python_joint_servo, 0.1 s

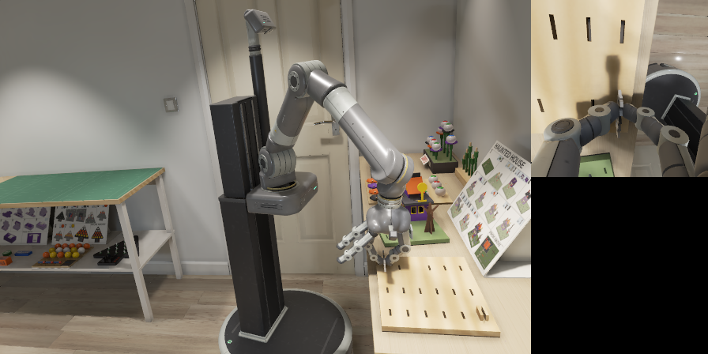R joints 35 33 0 96 -18 69 112, 505 -301 56, -10 10 -99, -97 -24 7, 0, tips 0 -11 176, 30 120 161, 0 11 178, -30 123 158. Torso joints 659. Base. Camera 685 -1289 649, -45 84 -31, 89 43 -12
arm.servo_j([0.609, 0.579, 0.003, 1.674, -0.307, 1.208, 1.951])
arm.gripper.move(0.000)
arm.move_thumb(0.000, -0.011, 0.176)
arm.move_index(0.030, 0.120, 0.161)
arm.move_middle(0.000, 0.011, 0.178)
arm.move_ring(-0.030, 0.123, 0.158)
torso.move(0.659)
base.move(0.000, 0.000, 0.000)

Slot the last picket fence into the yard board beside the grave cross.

arm.servo_j([0.605, 0.558, 0.000, 1.668, -0.316, 1.241, 1.940])
arm.move_thumb(0.000, 0.001, 0.170)
arm.move_index(0.030, 0.114, 0.166)
arm.move_middle(0.000, -0.009, 0.168)
arm.move_ring(-0.030, 0.116, 0.164)
